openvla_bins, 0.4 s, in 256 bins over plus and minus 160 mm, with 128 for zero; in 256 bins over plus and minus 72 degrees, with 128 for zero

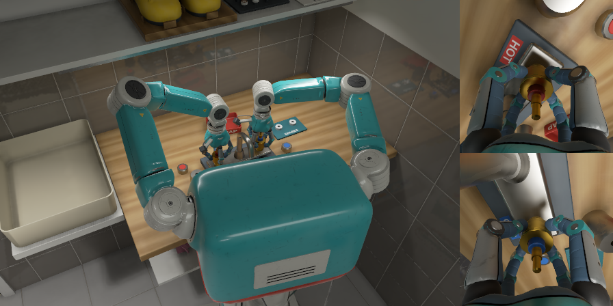R 111 -42 1413, 1 71 71, 60 -57 56, 35, tips 0 -24 123, 24 0 123, 0 24 123, -24 0 123. L -42 11 1360, 1 71 70, -96 20 -19, 35, tips 0 24 123, 24 0 123, 0 -24 123, -25 0 123. Base. Camera 1857, 0 -71 -70

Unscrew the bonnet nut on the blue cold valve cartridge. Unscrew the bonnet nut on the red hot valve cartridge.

128 128 128 128 146 147 86 128 115 132 145 128 134 128 146 134 111 128 134 128 128 128 129 146 146 86 128 140 132 145 128 134 128 111 134 111 128 134 128 128 128
